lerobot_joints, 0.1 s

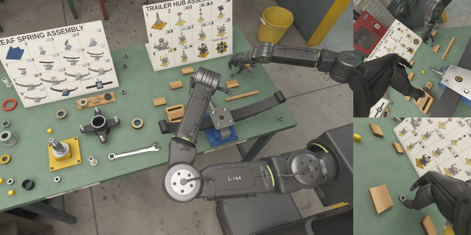R joints 77 5 -94 58 63 -46 32, 639 67 47, -1 0 -100, 86 52 -1, 16, tips 13 19 105, 13 60 105, 6 36 62, -8 34 56, -18 33 50. L joints 105 86 -94 122 89 -63 14, 452 311 233, 0 0 -100, -90 43 0, 45, tips 13 0 104, 13 -79 106, 6 -37 62, -8 -34 55, -18 -33 50. Torso joints 711. Base. Camera -19 593 988, 45 -17 -88, -30 -95 3
{"right_j1.pos": 77.4, "right_j2.pos": 5.5, "right_j3.pos": -93.6, "right_j4.pos": 58.5, "right_j5.pos": 63.0, "right_j6.pos": -46.3, "right_j7.pos": 32.0, "right_grip.pos": 20, "right_thumb_x.pos": 12.8, "right_thumb_y.pos": 19.0, "right_thumb_z.pos": 104.8, "right_index_x.pos": 12.6, "right_index_y.pos": 59.8, "right_index_z.pos": 105.1, "right_middle_x.pos": 5.5, "right_middle_y.pos": 36.3, "right_middle_z.pos": 62.4, "right_ring_x.pos": -8.4, "right_ring_y.pos": 33.7, "right_ring_z.pos": 55.6, "right_little_x.pos": -18.1, "right_little_y.pos": 32.7, "right_little_z.pos": 49.6, "left_j1.pos": 105.3, "left_j2.pos": 85.5, "left_j3.pos": -94.0, "left_j4.pos": 122.5, "left_j5.pos": 89.0, "left_j6.pos": -62.7, "left_j7.pos": 13.6, "left_grip.pos": 56, "left_thumb_x.pos": 12.8, "left_thumb_y.pos": 0.0, "left_thumb_z.pos": 104.4, "left_index_x.pos": 12.7, "left_index_y.pos": -78.7, "left_index_z.pos": 105.5, "left_middle_x.pos": 5.6, "left_middle_y.pos": -36.5, "left_middle_z.pos": 62.0, "left_ring_x.pos": -8.0, "left_ring_y.pos": -33.6, "left_ring_z.pos": 55.1, "left_little_x.pos": -17.7, "left_little_y.pos": -33.2, "left_little_z.pos": 49.7, "t1.pos": 711.4, "forward.pos": 0.0, "left.pos": 0.0, "turn_left.pos": 0.0}

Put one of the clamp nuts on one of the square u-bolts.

{"right_j1.pos": 77.0, "right_j2.pos": 5.3, "right_j3.pos": -93.8, "right_j4.pos": 58.3, "right_j5.pos": 62.4, "right_j6.pos": -45.9, "right_j7.pos": 32.4, "right_grip.pos": 20, "right_thumb_x.pos": 12.9, "right_thumb_y.pos": 19.0, "right_thumb_z.pos": 104.9, "right_index_x.pos": 12.7, "right_index_y.pos": 59.8, "right_index_z.pos": 105.9, "right_middle_x.pos": 5.5, "right_middle_y.pos": 36.3, "right_middle_z.pos": 62.5, "right_ring_x.pos": -8.4, "right_ring_y.pos": 33.8, "right_ring_z.pos": 55.9, "right_little_x.pos": -17.9, "right_little_y.pos": 32.7, "right_little_z.pos": 49.5, "left_j1.pos": 105.3, "left_j2.pos": 85.5, "left_j3.pos": -94.0, "left_j4.pos": 122.5, "left_j5.pos": 89.0, "left_j6.pos": -62.7, "left_j7.pos": 13.6, "left_grip.pos": 56, "left_thumb_x.pos": 12.8, "left_thumb_y.pos": -0.1, "left_thumb_z.pos": 104.4, "left_index_x.pos": 12.7, "left_index_y.pos": -78.9, "left_index_z.pos": 105.5, "left_middle_x.pos": 5.6, "left_middle_y.pos": -36.4, "left_middle_z.pos": 61.3, "left_ring_x.pos": -8.1, "left_ring_y.pos": -33.6, "left_ring_z.pos": 54.4, "left_little_x.pos": -17.5, "left_little_y.pos": -33.2, "left_little_z.pos": 49.8, "t1.pos": 711.4, "forward.pos": 0.0, "left.pos": 0.0, "turn_left.pos": 0.0}
